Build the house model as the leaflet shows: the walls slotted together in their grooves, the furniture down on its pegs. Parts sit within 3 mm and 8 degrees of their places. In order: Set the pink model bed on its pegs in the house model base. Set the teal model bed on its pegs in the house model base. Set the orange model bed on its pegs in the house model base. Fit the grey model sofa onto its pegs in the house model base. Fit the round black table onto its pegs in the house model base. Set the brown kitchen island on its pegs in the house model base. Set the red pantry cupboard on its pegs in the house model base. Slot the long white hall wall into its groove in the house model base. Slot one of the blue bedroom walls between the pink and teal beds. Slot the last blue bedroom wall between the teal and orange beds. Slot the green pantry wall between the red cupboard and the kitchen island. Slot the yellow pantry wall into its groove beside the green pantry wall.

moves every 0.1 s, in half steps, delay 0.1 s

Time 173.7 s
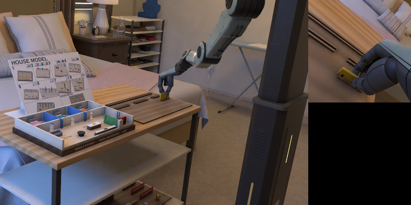C517 R536648784500600500419500559001t520546648i531566650m509566650r487549575e577569688

R500496500r500500497
R500484500r500501497
R499472498
R500464500t502515495r500501497
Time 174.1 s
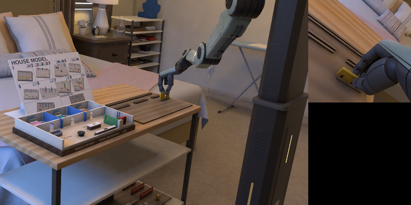C517 R536646784500600500420500559001t519546648i530566650m509566650r487549571e577570687

R500464500
R500478500
Rr500501498
hold
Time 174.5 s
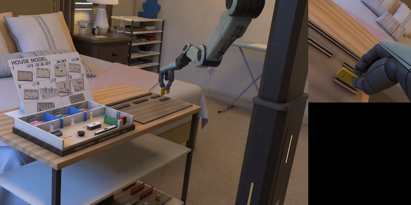C517 R536640784500600501420500559001t520546648i530566650m509566650r487550569e577572685

hold
R490494483
R481486464
R472486446
R466488435
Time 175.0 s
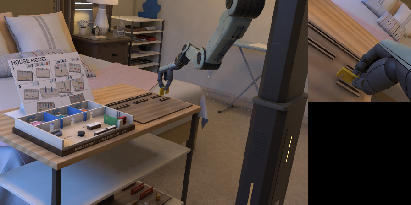C517 R534639780500600501419500559001t520546648i530566650m509566650r487551567e576576681

R461490424
R455490416
R450490410
R449490406
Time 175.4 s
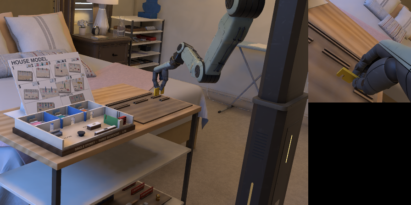C517 R526636764500600501420499559001t520546648i530566650m509566650r487551567e574588667

R449492406500500500500
R449494406
R449492406498500501500
R451492407
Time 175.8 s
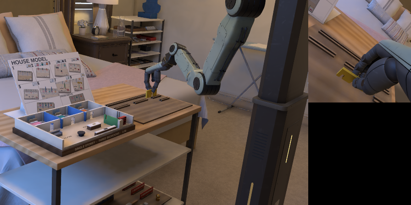C517 R515634743500600502420499560001t520546648i530566650m509566650r487551567e572597651

R451494407m499493496r500501500
R451494407
R449494408500500500500
R449494408
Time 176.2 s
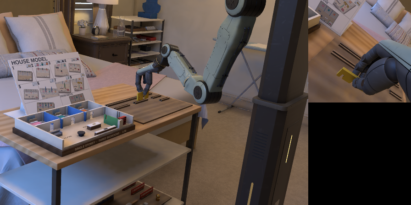C517 R504632723499600502420499560001t520546648i530566650m509566649r487552567e572603637

R451494407
R451494407
R451496407500500503500
R451496407
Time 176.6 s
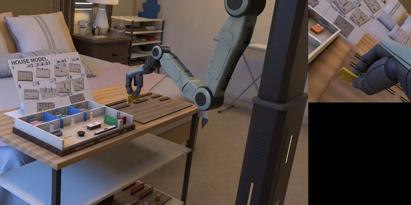C517 R492631702500600502420498560001t520546648i530566650m508566649r487552567e573605626

R451496407
R451498407
R452500409500500500500
R454502415
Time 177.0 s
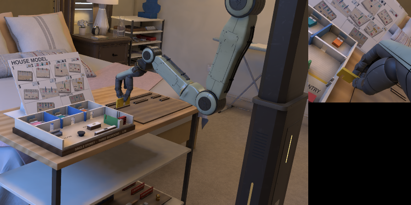C517 R481630681499600503420497560001t520546648i530566650m508566649r487552567e574606619

R462506429
R473510450
R485510474
R496504491
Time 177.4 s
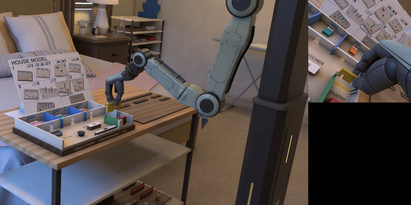C517 R473631666499600503420497560001t520546648i530566650m508566649r487552567e573607616

hold
R500500500
hold
R500502500498500501500
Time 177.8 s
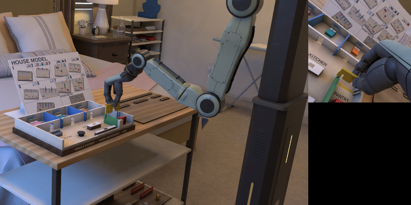C517 R472632664499600503420497560001t520546648i530566650m508566649r487552567e573607615

R498506501
R500510503498500501500
R500510503
R500510500
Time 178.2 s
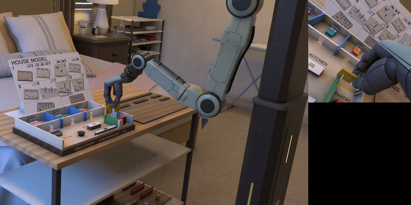C517 R472634665498600502420497560001t520546648i530566650m508566649r487552567e573607615

R500512500
R500510500
hold
hold
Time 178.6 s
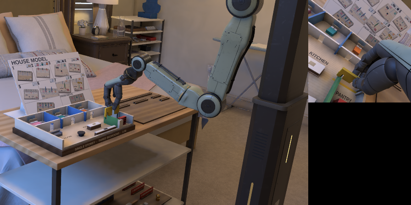C517 R472636665498600502420497560001t520546648i530566650m508566649r487552567e574607615

hold
R500510500
R500522500
R503528500
R503528500
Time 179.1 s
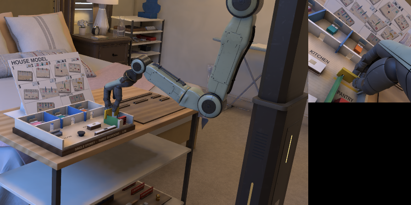C517 R472639665498600502420497560001t520546648i530566650m508566649r487552567e575607615

R500526500
R500524500
R500514500
Rt503515495i499493498m499493497
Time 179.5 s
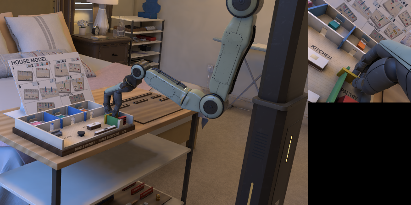C517 R472644665498600502420497560001t520546648i530566650m508566649r487552567e576607614

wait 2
Rt501508498i499496499m500496499
Rt499500500i499500500m501500500
Rt500499500i500501500
Rm500501499
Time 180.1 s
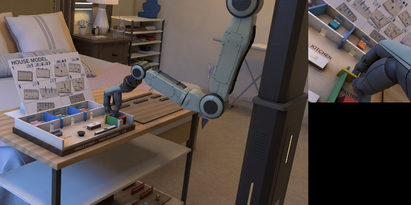C517 R472644665498600502420497560002t520545649i531566650m509567650r487552567e576607614

Rt500500499i500501499m499501499
Rt500499500i500502500m499502500
Rt500496500i500505500m500505500
Rt500496500m500504500
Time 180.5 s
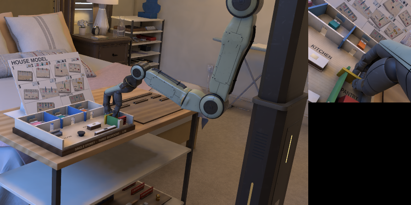C517 R472645665498600502420497560005t519544648i531568650m508568649r487552567e576607614

Rr500499503
Rr500499506
Rt500498500i500502499m500502500r500499506
Ri500502500r500499507
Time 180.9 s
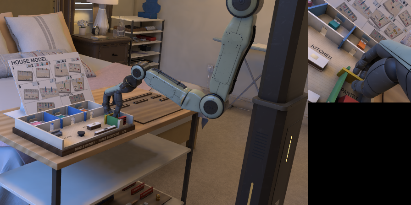C517 R472645665498600502420497560013t519540648i531572650m508572649r487551570e576607614

R501490502r500499506
R504474505501500502500r500498505
R512452513506500508500t500496500i500504500m500504501r500499503
R524434525511500514500t500493501i500507500m500507501
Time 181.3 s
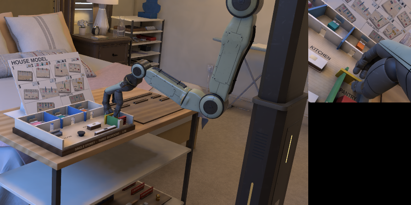C517 R472642665497600502420496560016t519539648i531574650m508574649r487549578e576607614

R534424535513500518500t500490500i500510500m500510500r500500501
R541422542517500520500t500489500i500511500m500511500
R544424545518500521500t500488500i500511500m500511500
R542426546520500523500t500488500i500511500m500511500
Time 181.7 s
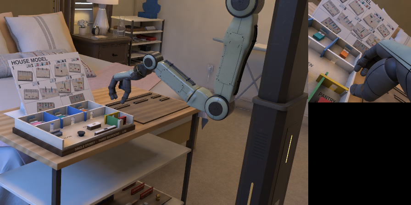C517 R479626673484598512422480559036t519529649i531584650m508584650r487549580e583608611

R543428548520500523500t500491500i500508500m500508500
R542434546520500523500
R534448539517500520500
R526466528512500513500
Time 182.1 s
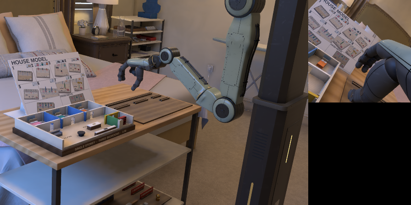C517 R488609684467591526427458554058t519517649i531595650m508595650r487549580e590608607

R515482516508500507500
hold
hold
hold
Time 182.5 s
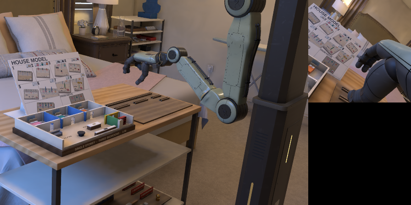C517 R491604688461587531430450551059t519517649i531595650m508595650r487549580e592608605

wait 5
R501500502
hold
hold
hold
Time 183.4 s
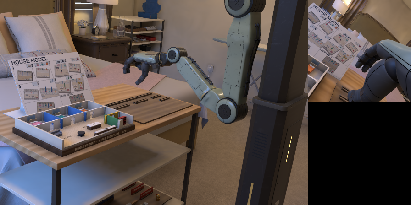C517 R491604688461587531430450551059t519517649i531595650m508595650r487549580e592608605

hold
hold
hold
hold
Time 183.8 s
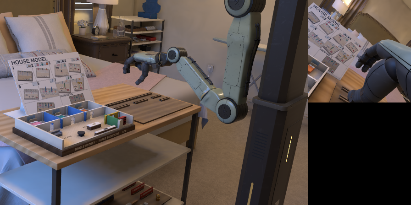C517 R491604688462587531430450551059t519517649i531595650m508595650r487549580e592608605

hold
hold
hold
hold
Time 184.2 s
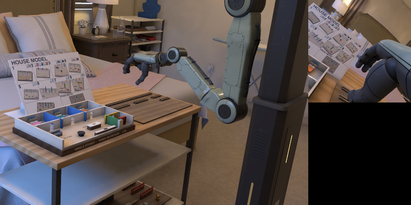C517 R491604688462587531430450551059t519517649i531595650m508595650r487549580e592608605

done
